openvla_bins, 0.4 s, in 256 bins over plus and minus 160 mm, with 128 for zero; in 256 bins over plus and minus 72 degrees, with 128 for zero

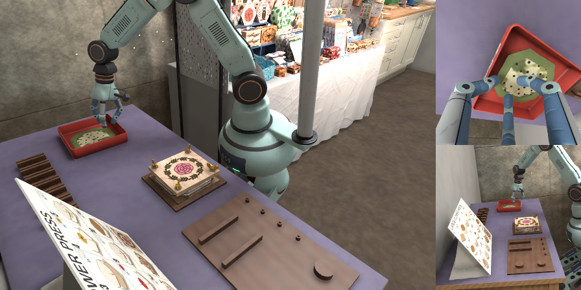R -410 -87 1044, -15 88 45, -78 18 -60, 35, tips 0 -26 147, 22 13 146, -22 13 147. Base. Camera 560, 1 -84 -54

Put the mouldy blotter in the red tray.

141 72 102 132 131 124 111 128 120 128 135 132 128 121 132 128 128 128 128
